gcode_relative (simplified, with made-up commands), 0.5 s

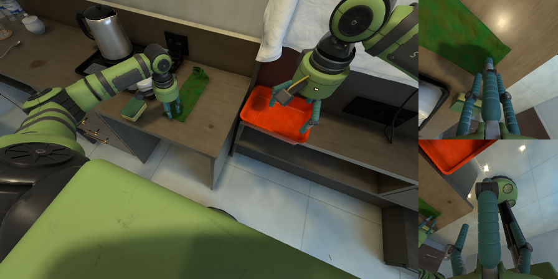R 450 -60 233, 0 0 -100, 0 -100 0, 102. L 452 337 37, -2 0 -100, -39 -92 1, 32. Camera 110 26 587, 45 19 -87, 40 -92 0

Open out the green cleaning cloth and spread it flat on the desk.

T1 G91 G1 X0.0 Y0.0 Z0.0 A0.0 B0.0 C0.0 S102.0
T2 G91 G1 X-6.2 Y-4.3 Z-19.8 A-0.1 B0.2 C-3.9 S32.2
